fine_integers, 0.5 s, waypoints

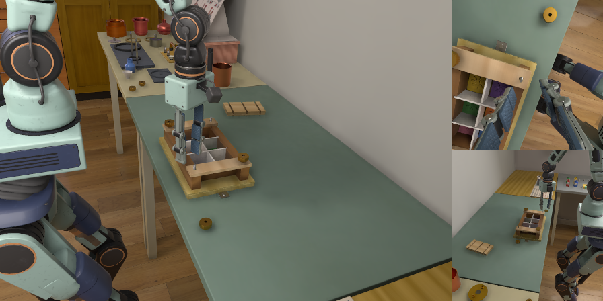R 324 -113 121, 0 1 -100, -84 -55 0, 43. Base. Camera 98 -816 564, 36 78 -51, 92 -38 6
32405,-11311,12053,-27605,14902,66,4300,0,0,0

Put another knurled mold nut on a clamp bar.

31756,-23285,7446,-31360,1120,121,4301,5,-1,-1
